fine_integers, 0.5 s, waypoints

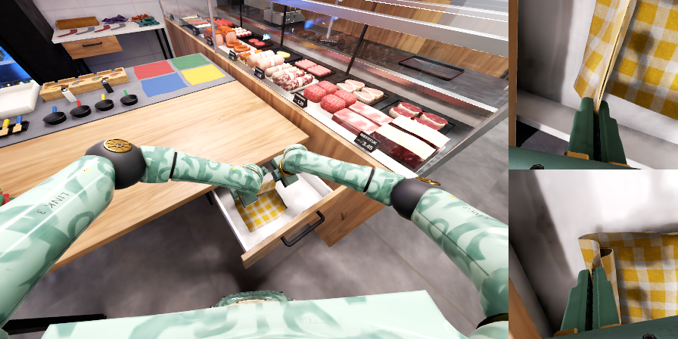R 557 -130 763, 32 15 -93, -84 -41 -35, 3. L 486 23 764, 31 15 -94, -84 -41 -34, 3. Base. Head -4 52. Camera 148 -5 1349, 62 -4 -78, -7 -100 0
55728,-12986,76285,-23929,15000,-2835,266,48556,2276,76356,-24051,15009,-2679,275,0,0,0,-713,9008

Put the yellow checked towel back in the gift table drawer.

50532,-15170,71604,-24752,15777,-2023,162,43519,182,71716,-24882,15791,-1794,140,-9,16,3,-712,9005
